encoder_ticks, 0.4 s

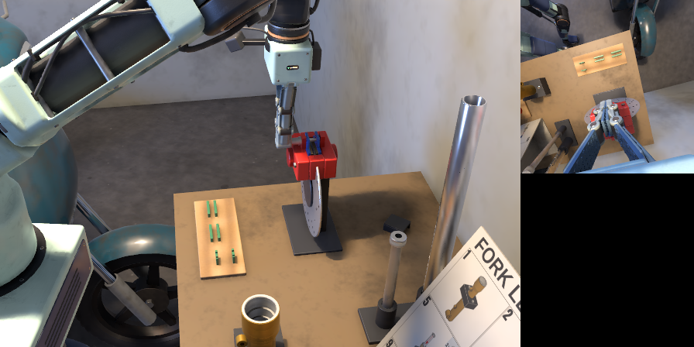R joints -93 -56 -112 97 -54 69 74, 404 -343 213, -1 3 -100, 98 21 -1, 0. Torso joints 401. Base. Camera -498 -380 810, 80 7 -60, 8 -100 -1
987,1411,772,3148,1430,2831,2886,0,401,0,0,2048

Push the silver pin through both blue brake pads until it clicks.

989,1417,770,3157,1419,2819,2896,0,400,0,0,2048
